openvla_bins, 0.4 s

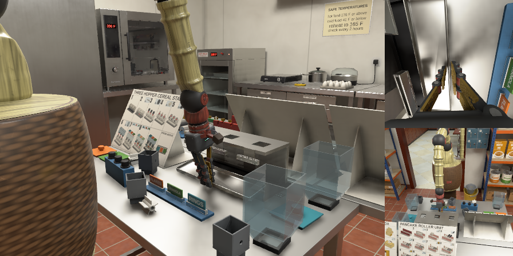R 52 167 992, 17 91 37, -72 37 -59, 13. Base. Camera 435, -2 -97 -24

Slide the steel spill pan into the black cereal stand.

132 123 129 128 125 131 25 128 128 128
